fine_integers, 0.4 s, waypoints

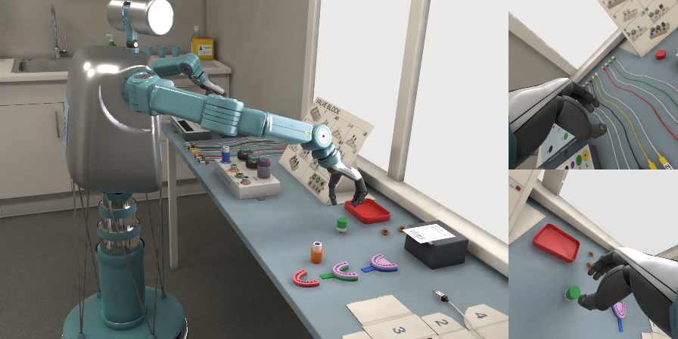R 580 -523 102, -1 0 -100, 95 -31 0, 43, tips 15 18 124, 24 76 125, 7 76 125. L 452 308 165, 0 0 -100, -100 0 0, 34, tips 15 -22 124, 24 -72 125, 6 -71 125. Base. Camera -183 -1688 716, 35 86 -36, 93 -37 3
57972,-52350,10210,-25431,-18390,63,4306,1513,1821,12446,2387,7605,12518,666,7650,12526,45247,30820,16487,22229,-22185,32,3399,1462,-2231,12408,2383,-7158,12505,634,-7101,12483,0,0,0

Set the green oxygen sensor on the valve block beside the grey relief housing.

57963,-52374,3699,-25444,-18392,54,4219,1507,1822,12444,2388,7529,12518,666,7576,12526,45264,30803,16483,22227,-22185,31,3406,1467,-2179,12397,2380,-7165,12502,587,-7053,12463,5,16,0
